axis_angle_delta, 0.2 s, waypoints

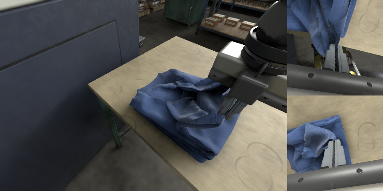R 409 -312 1052, 9 -11 -99, -71 -70 2, 2. L 272 -166 1032, 1 -4 -100, -68 -74 2, 3. Base. Head 0 49. Camera 118 0 1255, 66 0 -75, 0 -100 0

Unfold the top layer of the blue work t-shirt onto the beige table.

right position: 0.6 0.8 0.0; rotation: 0.00 0.00 1.00 1.0; gripper: 0.1
left position: 0.3 0.5 0.1; rotation: 0.21 0.04 -0.98 0.3; gripper: 0.2
base: 0.0 0.0 -1.0
